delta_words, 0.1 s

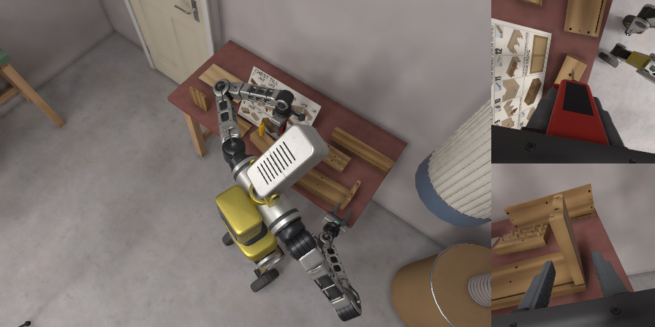R 435 1475 466, 56 29 78, 81 3 -59, 50. L 141 1270 792, 1 100 0, -62 0 -79, 42. Base. Camera 1580, -2 90 43, 100 2 0

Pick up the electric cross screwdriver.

R left 2 away 1 tipaway 1 tipright 3 L left 24 up 9 away 1 tipaway 0 close 10 B500500500
